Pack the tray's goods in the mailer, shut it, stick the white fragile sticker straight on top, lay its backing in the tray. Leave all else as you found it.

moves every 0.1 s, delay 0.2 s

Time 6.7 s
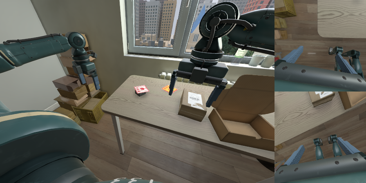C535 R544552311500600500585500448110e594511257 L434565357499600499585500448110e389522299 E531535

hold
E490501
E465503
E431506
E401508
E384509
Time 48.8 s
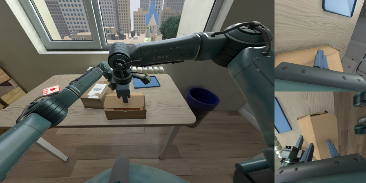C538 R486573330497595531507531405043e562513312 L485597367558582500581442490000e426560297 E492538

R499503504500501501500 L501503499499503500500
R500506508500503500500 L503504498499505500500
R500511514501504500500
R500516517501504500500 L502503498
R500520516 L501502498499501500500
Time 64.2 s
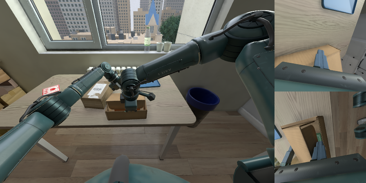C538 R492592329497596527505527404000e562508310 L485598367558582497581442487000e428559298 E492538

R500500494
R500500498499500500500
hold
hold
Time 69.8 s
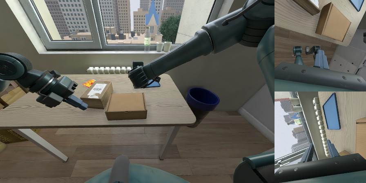C538 R500559370497537593501593463043e563498304 L447570312548586514586450512000e373556257 E492538

B513510544
B516513554
B519516563
B521518571
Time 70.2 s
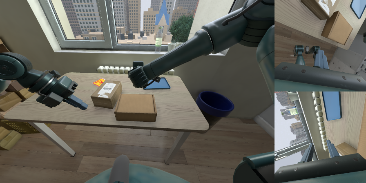C538 R500559370497537593501593463043e565498302 L447570312548586514586450512000e374556258 E492538

B522518574
B522519576
B522519577
B521519574
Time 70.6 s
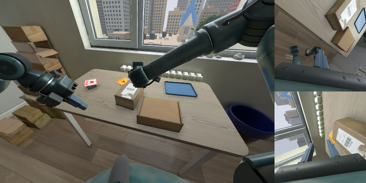C538 R500559370497537593501593463043e566498301 L447570312548586514586450512000e375556259 E492538

B520517570
B519515563
B516513554
B513510543
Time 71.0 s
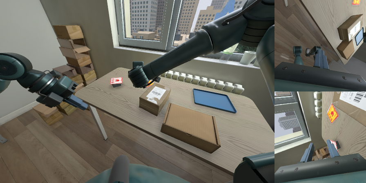C538 R500559370498537593502593463043e565498301 L447570312549586514586450512000e375556259 E492538

B509507531
B505504518
hold
hold
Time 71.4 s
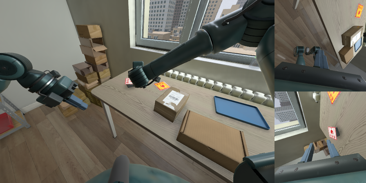C538 R500559369498537593502593463043e563498304 L447570312549586514586450512000e373556256 E492538

R501500500
hold
hold
R495517513
